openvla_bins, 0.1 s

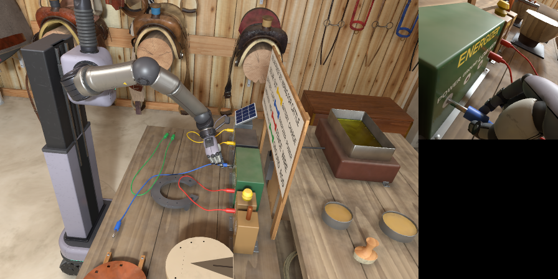R 49 94 1143, 40 79 47, -7 54 -84, 3, tips 14 28 104, 13 51 105, 6 37 54, -9 35 48. Base. Camera 759, 7 -84 -54

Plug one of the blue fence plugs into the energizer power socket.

129 128 128 128 135 118 0 128 128 128 128 128 128 128 128 128 128 128 128 128 128 128
